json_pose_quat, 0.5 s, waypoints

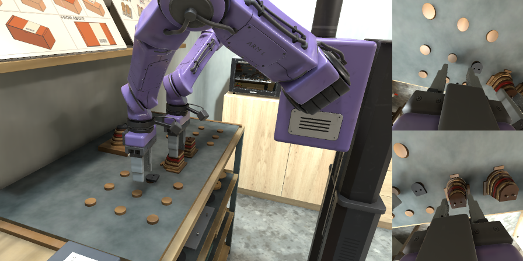R 418 80 76, 0 0 -100, 1 -100 0, 47. L 448 246 75, 0 0 -100, 13 -99 0, 47. Base. Camera 120 809 443, 29 -89 -36, -95 -32 4
{"right": {"position": [0.418, 0.080, 0.076], "rotation": [0.001, 1.000, 0.005, -0.002], "gripper": 0.047}, "left": {"position": [0.448, 0.246, 0.075], "rotation": [0.001, 0.998, 0.066, 0.000], "gripper": 0.047}, "base": [0.000, 0.000, 0.000]}

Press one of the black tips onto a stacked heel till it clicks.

{"right": {"position": [0.425, 0.060, 0.109], "rotation": [0.001, 1.000, 0.023, -0.002]}, "left": {"position": [0.448, 0.218, 0.077]}}
